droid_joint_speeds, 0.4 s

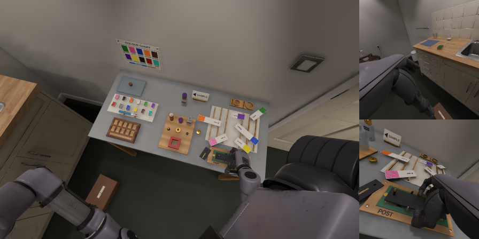R joints -57 -4 102 -62 -34 119, 90 -308 20, 19 9 -98, 36 -93 -2, 18, tips 15 23 109, 23 67 110, 5 45 63, -12 43 56, -28 40 51. L joints 20 -1 105 -47 -100 85, 509 394 335, 40 14 -91, 12 -99 -10, 96, tips 15 12 123, 26 -105 124, 5 -106 125, -16 -106 122, -40 -102 103. Torso joints 730. Base. Camera 200 -40 887, 26 -26 -93, -71 -71 0

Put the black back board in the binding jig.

[0.04, 0.02, -0.08, -0.05, 0.01, 0.07, 0.97, 0.000, 0.000, 0.000, 0.000, 0.000, 0.000, 0.000, 0.000, 0.000, 0.000, 0.000, 0.000, 0.000, 0.000, 0.000, 0.00, 0.00, 0.00, 0.00, 0.00, 0.00, 0.00, 0.000, 0.000, 0.000, 0.000, 0.000, 0.000, 0.000, 0.000, 0.000, 0.000, 0.000, 0.000, 0.000, 0.000, 0.000, 0.000, 0.000, 0.000, 0.000]
